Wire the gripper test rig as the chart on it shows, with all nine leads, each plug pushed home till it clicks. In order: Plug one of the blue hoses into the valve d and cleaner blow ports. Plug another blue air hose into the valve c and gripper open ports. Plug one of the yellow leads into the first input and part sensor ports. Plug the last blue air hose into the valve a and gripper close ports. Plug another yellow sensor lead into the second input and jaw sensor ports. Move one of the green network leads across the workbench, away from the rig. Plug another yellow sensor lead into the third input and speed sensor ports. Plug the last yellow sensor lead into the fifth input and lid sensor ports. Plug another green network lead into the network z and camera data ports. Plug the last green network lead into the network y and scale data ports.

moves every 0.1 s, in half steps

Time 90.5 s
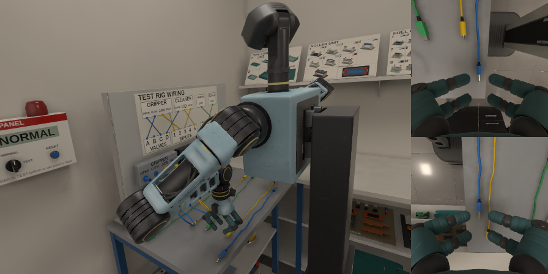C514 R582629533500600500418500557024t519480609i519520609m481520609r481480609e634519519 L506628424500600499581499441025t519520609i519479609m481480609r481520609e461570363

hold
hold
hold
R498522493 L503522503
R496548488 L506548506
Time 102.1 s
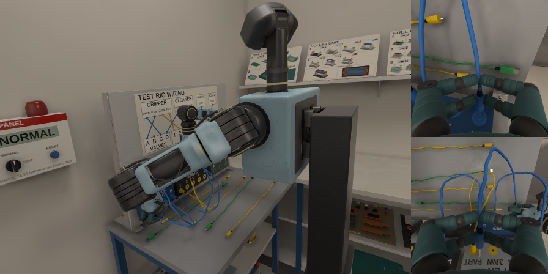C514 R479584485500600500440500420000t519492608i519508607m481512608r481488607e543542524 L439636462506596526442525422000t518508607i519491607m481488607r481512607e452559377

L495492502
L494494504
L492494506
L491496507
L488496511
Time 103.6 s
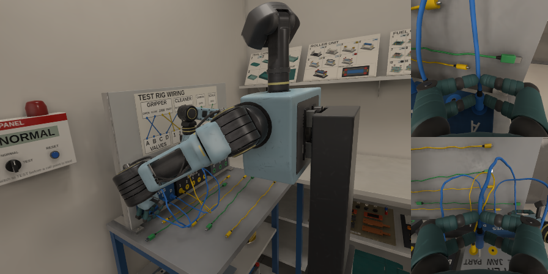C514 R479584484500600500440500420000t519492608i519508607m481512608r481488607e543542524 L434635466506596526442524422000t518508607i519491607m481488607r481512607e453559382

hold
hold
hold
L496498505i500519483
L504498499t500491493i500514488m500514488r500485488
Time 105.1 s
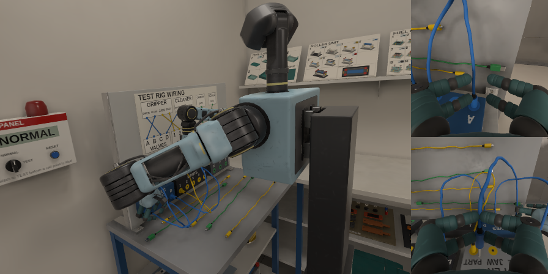C514 R479584484500600500440500420000t519492608i519508608m481512608r481488607e543543524 L439629455502598520441517421021t518518609i519481609m481482609r481519609e451554372

L487462423466502513500
L481434438469502510500
L489404460
L496380480487500502500
L501366492
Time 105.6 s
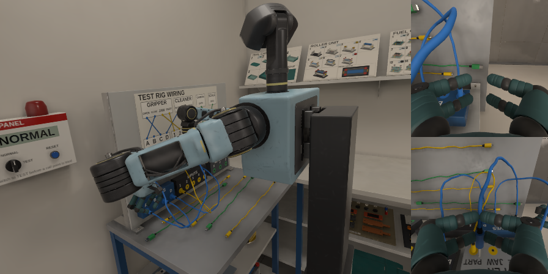C514 R479584485500600500440500420000t519492608i519508608m481512608r481488607e543543524 L436616445497600505440502420021t518518609i519481609m481482609r481519609e449547367

R501498496 L503360497
R489504488 L503360492496500499500e491446497
R473510476 L505366480495500496500
R451518459500498500500 L508392448
R430524446 L510424417496500494500
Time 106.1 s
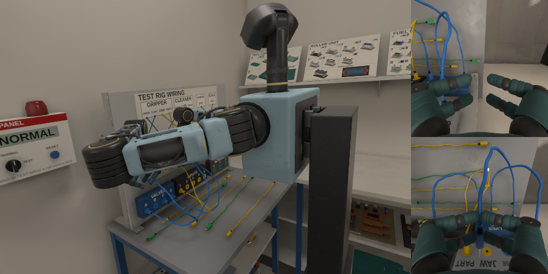C514 R474586481500600500441500419000t519492608i519508608m481512608r481488607e540543521 L437588440497600502440500420020t518518609i519482609m481482609r481518609e447537364

R417530435500496500500 L509454408496500494500
R413534434499496502500 L509472419
R422542456 L508484448
R437548486
R452546511
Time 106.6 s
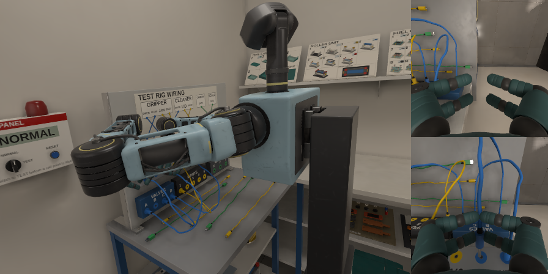C514 R458594471501600500442500418000t519492608i519508608m481512608r481488607e527543505 L437583427500600501440501420020t518518609i519482609m481482609r481518609e451534352

R465536522
R479522518 L504498501498500499500
hold
hold
hold
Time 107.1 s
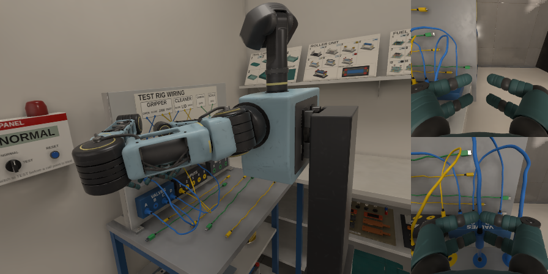C514 R454598474500600500442500418000t519493608i519508608m481512608r481488607e526544501 L438583427500600500440500420020t518518609i519482609m481482609r481518609e451534352

hold
hold
hold
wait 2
R500498500
R497500503
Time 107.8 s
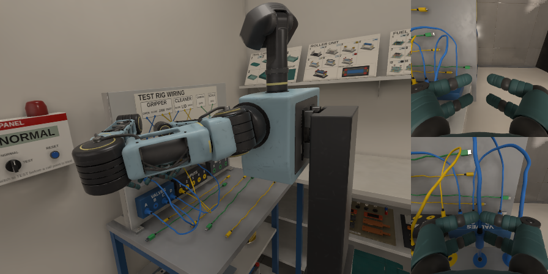C514 R454598474500600500442500418000t519493608i519508608m481512608r481488607e526544501 L438583428500600500440500420020t518518609i519482609m481482609r481518609e451534352

R494500504
R492500506500502500500
R492500506
R494500506502502501500
R495498507
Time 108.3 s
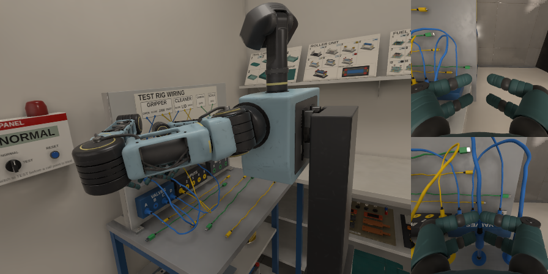C514 R451599475500600500442500419000t519493608i519508608m481512608r481488607e524544499 L438583428500600500440500420020t518518609i519482609m481482609r481518609e450534352

R495498507
R495498507
R495500507
R495500507
R495500507
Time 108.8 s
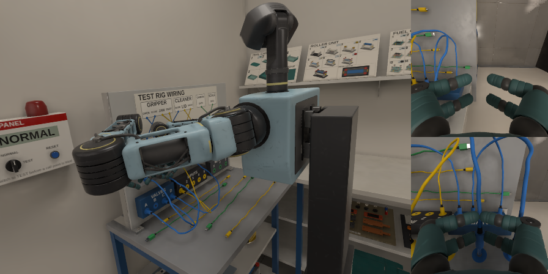C514 R450599476500600500442500419000t519493608i519508608m481512608r481488607e524543498 L438583428500600500440500420020t518518609i519482609m481482609r481518609e450534352

R493498508
R493498508
R492498510
R490500511
R489500513
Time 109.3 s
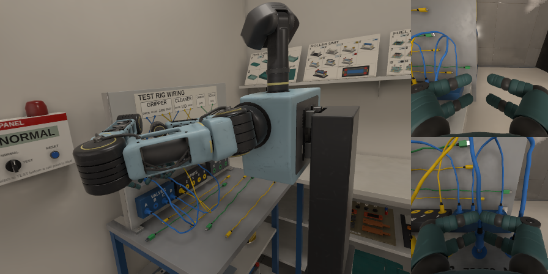C514 R448598477500600501442500419000t519493608i519508608m481512608r481488607e523542496 L438583427500600500440500420020t518518609i519482609m481482609r481518609e450534352

R490500511
R489500513
R487500514
R484500516 L499502504
R484500516
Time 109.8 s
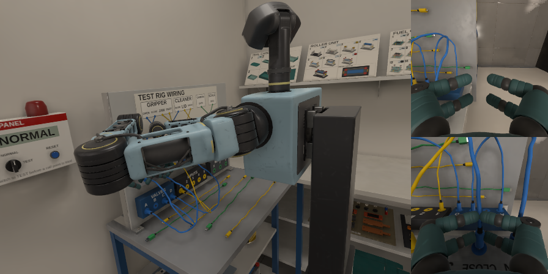C514 R446598479500600501442500419000t519493608i519508608m481512608r481488607e521541492 L438583427500600500440500420020t518518609i519482609m481482609r481518609e450535353

R487500514
R489500513
R489500513
hold
hold
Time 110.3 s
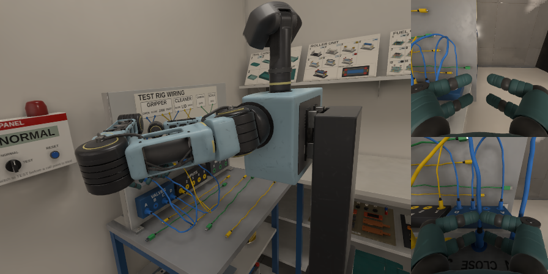C514 R445598480499600501442500419000t519493608i519508608m481512608r481488607e520540489 L439583427500600500440500420020t518518609i519482609m481482609r481518609e450535353

hold
hold
hold
R498500506t500512489i500482483m500481483r500518484
R504500499500500500500t500506493i500489489m500487489r500512490
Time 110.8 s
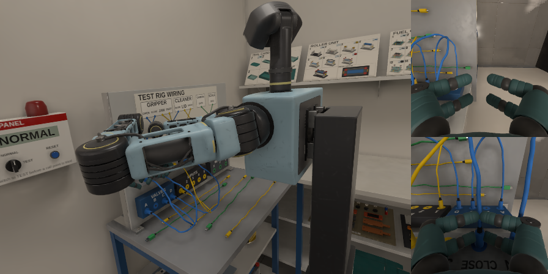C514 R445598480499600501441500419000t519493608i519508608m481512608r481488607e520540490 L439583427500600500440500420020t518518609i519482609m481482609r481518609e450535353

R505498498t500495499i500502498m500499497r500501498
Rt500488501i500511501m500507501r500493502
Rt500487502i500513502m500509501r500492502
R507494498i500512502m500509502r500492502
R515474495t500497501i500506501m500504501r500496501
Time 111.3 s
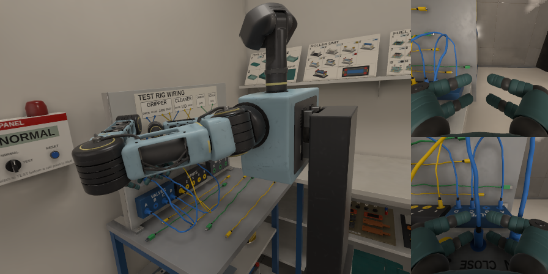C514 R444598479499600501441500419023t519480609i519519609m481519609r481481609e521541493 L437584428500600500440500420020t518518609i519482609m481482609r481518609e450535352

R524452487i500502500e503482522
R547442470m500499500r500501500e516484546
R573444449i500499500
R581456444
R574468452
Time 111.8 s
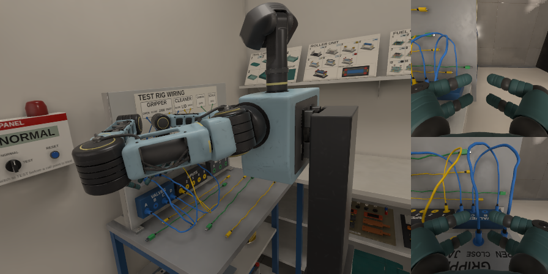C514 R453589473498600501442500419024t519480609i519520609m481520609r481480609e525540502 L438583428500600500440500420020t518518609i519482609m481482609r481518609e450534352

R549480468
R527490484
R513496494
hold
hold
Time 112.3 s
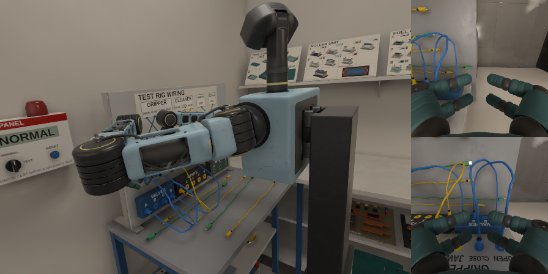C514 R459587469499600501441500419024t519480609i519520609m481520609r481480609e527540505 L438583428500600500440500420020t518518609i519482609m481482609r481518609e450534352

hold
B500497500
B500487500
B500472500
B500458500
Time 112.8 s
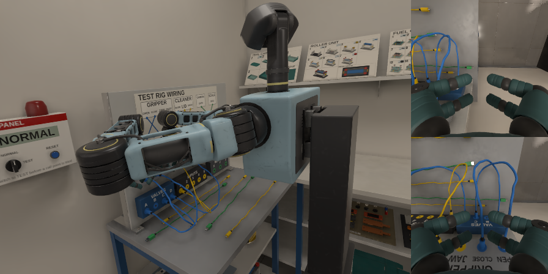C514 R461587472499600502442501419024t519480609i519520609m481520609r481480609e530540510 L440584430500600501440501420020t518518609i519482609m481482609r481518609e454534357

B500447500
B501440499
B501437499
B500439500
B500444500
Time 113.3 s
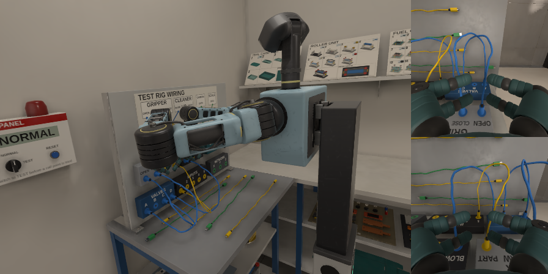C514 R481587499499600501441500419024t519480609i519520609m481520609r481480609e548540534 L459583457500600500440500420020t518518609i519482609m481482609r481518609e472534381

B500453500
B500464500
B500479500
hold
hold
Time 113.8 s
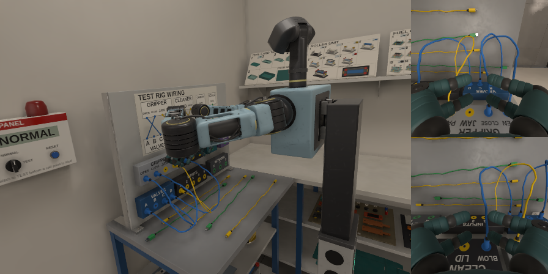C514 R491586512499600500441500419024t519480609i519520609m481520609r481480609e558540546 L469583470500600500440499420020t518518609i519482609m481482609r481518609e481534394

hold
hold
hold
hold
R517506517500508500500 L514498513500492500500t500502500i500498500m500498500r500502500
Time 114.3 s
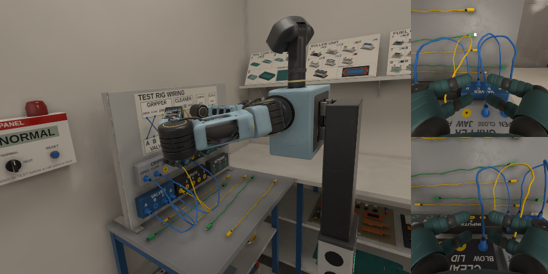C514 R490586510499600501441500419024t519480609i519520609m481520609r481480609e558540546 L468583469500600500440500420020t518518609i519482609m481482609r481518609e481534394

R527516526500518500500 L521500520500482500500
R544528543500530500500 L533502533500470500500m500498500
R559538561500540500500 L545502547500462500500
R571544576500546500500 L555502560500456500500
R575546581498548499500 L558502565500452500500
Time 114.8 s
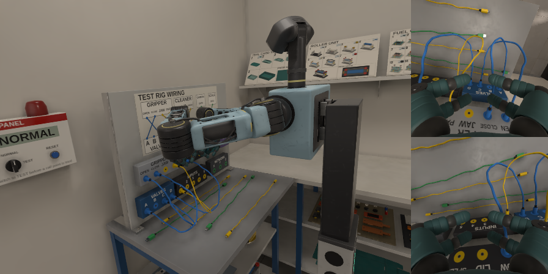C514 R498592519499600501426500432024t519480609i519520609m481520609r481480609e565545556 L474584476500600500457500410024t518520609i519480609m481480609r481520609e479536400

R575546581498550499500 L558502565500452500500
R574546581500550500500 L555502561500452500500
R574546581501550498500 L553502561500452500500
R574548581501550498500e583516548 L553502561500450500500
R573548583498550499500 L554502563502450501500e498504571
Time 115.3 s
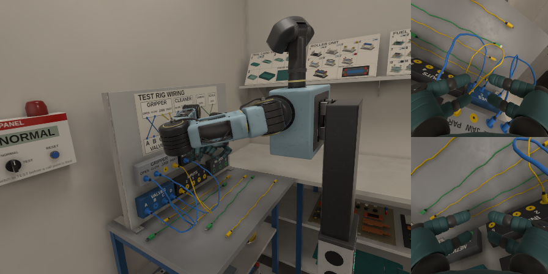C514 R512602536499600501408499461024t519480609i519520609m481520609r481480609e582551568 L484584489500600499490499401024t518520609i519480609m481480609r481520609e477538413

R573548583498550499500 L554502563502450501500e501502570
R573546583500550500500 L552502563502452501500
R573546583501550498500 L553502561500452500500
R571546582501550498500 L551502560500452500500
R570548584500550500500 L549502559502450501500
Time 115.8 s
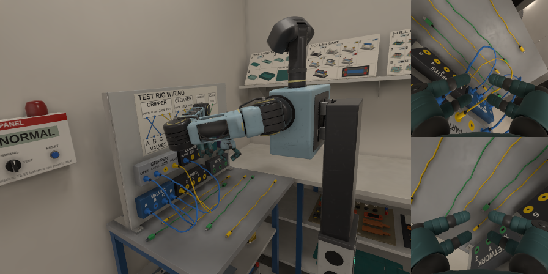C514 R526611552499600501400499495024t519480609i519520609m481520609r481480609e600553574 L495585502500600499523499403024t518520609i519480609m481480609r481520609e478539428

R572548584500550500500 L549504559502450501500
R572546584500550500500 L549504559502450501500
R572546584500550500500 L549502559502452501500
R572546586500550500500 L547502559502452501500
R570546584500550500500 L547502559502452501500
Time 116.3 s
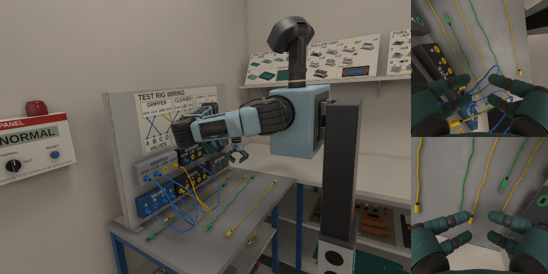C514 R540621570499600500404499530024t519480609i519520609m481520609r481480609e616553576 L504586514500600499555499417024t518520609i519480609m481480609r481520609e482540442

R567544581501548498500 L545502558503452499500e529498563
R557536568501540498500 L546502556503452499500
R545528554500530500500 L543502553502454501500
R529516531502518501500 L535502544502460501500
R514506515502510501500 L527500533502470501500
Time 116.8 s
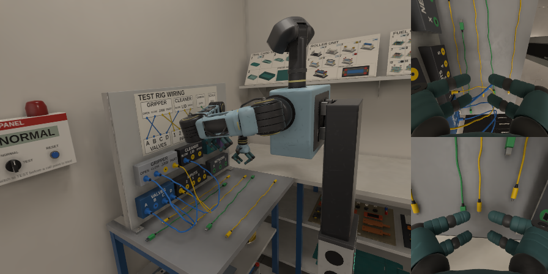C514 R550628584500600500415500553024t519480609i519520609m481520609r481480609e624553576 L512587526500600499579499439024t518520609i519480609m481480609r481520609e488540454

R505500504 L517500519502482501500
hold
hold
hold
hold
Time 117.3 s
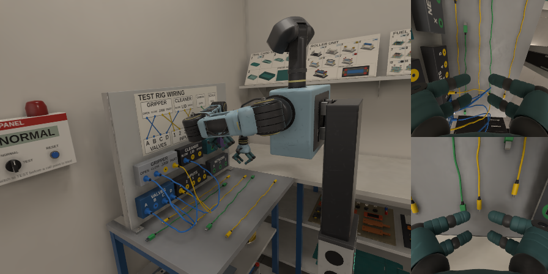C514 R551629584500600500416499555024t519480609i519520609m481520609r481480609e625552576 L514587529500600500584500445024t518520609i519480609m481480609r481520609e490540457

hold
hold
R498498493 L499498496
L498498493
hold
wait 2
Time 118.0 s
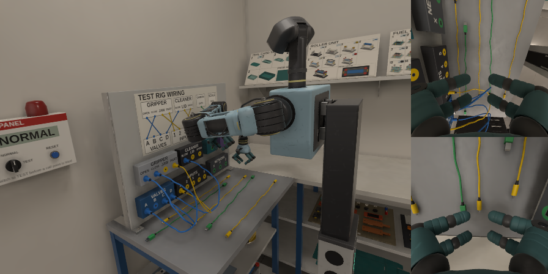C514 R551629584500600500416499555024t519480609i519520609m481520609r481480609e624553576 L514587528500600500583500445024t518520609i519480609m481480609r481520609e489540456

hold
R496522492
R492548487
R486584480e463534489
R484604478
R488604481500500500500
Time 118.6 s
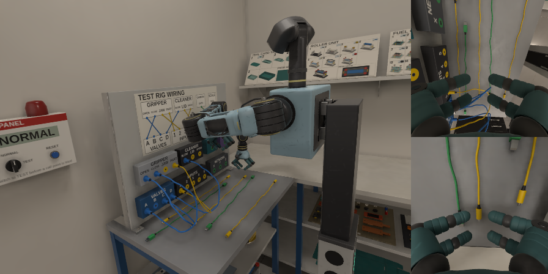C514 R549639582500600500416500555024t519480609i519520609m481520609r481480609e620557575 L514587528500600500584500445024t518520609i519480609m481480609r481520609e489540456

R494590487
R498568493
R500548494
R499528496
hold
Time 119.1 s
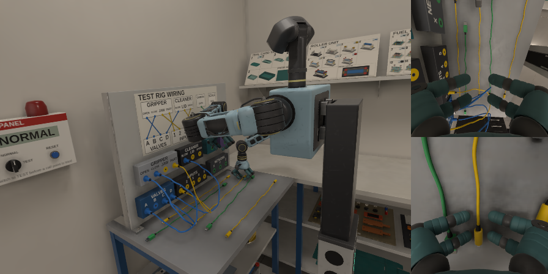C514 R548653580500600500416500555024t519480609i519520609m481520609r481480609e615563572 L514587528500600500584500445024t518520609i519480609m481480609r481520609e489540456

R501504498
hold
hold
R501506498t500505500i500495500m500495500r500505500
R501508498
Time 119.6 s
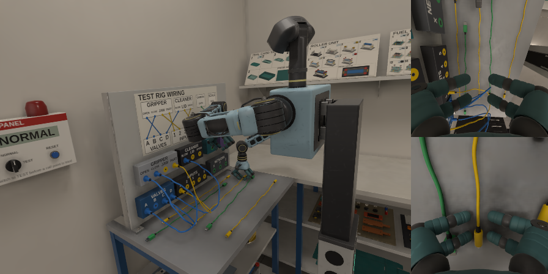C514 R548654581500600500416500555019t519482608i519518608m481518608r481482608e615563572 L514587528500600500584500445024t518520609i519480609m481480609r481520609e489540457

R501510498
R501510498t500504501i500496501m500496501r500504501
Rt500504501i500496501m500496501r500504501
Rt500504501i500496501m500496501r500504501
Rt500504501i500496501m500501501r500498501
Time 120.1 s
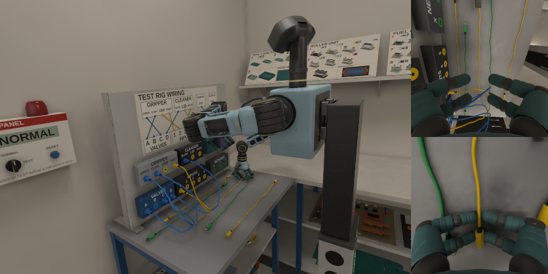C514 R547654581500600500416500555006t519489608i519512608m481513608r481487608e615563572 L514587528500600500584500445024t518520609i519480609m481480609r481520609e489540457

Rt500504501i500496501m500502501 L500500500
R503510497t500504501i500496501
Rt500504501i500496501
R503510497t500500501i500498501
Rt500504497i500492495m500492496r500508496
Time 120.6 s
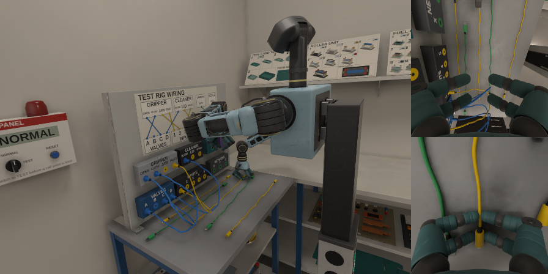C514 R548654581499600500416499555001t519492609i519509609m481514608r481486608e615563572 L514587528500600500584500445024t518520609i519480609m481480609r481520609e489540457

Rt500509492i500485488m500484489r500516489
R503506497t500513488i500480481m500480482r500520482
R503490497i500481483m500481484r500518484
R501470496t500512490
R499450496i500484485
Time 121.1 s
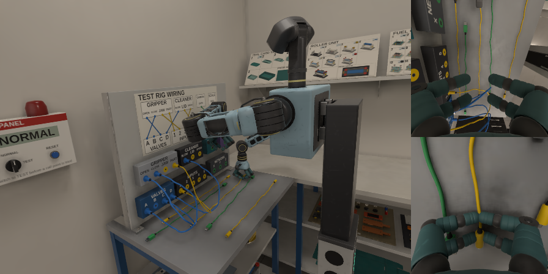C514 R548652581500600500416500555000t519494606i519505606m481511607r481489606e616563572 L514587529500600500584500445024t518520609i519480609m481480609r481520609e489540457

R498440493t500511491
R499454491
hold
hold
Rr500518485
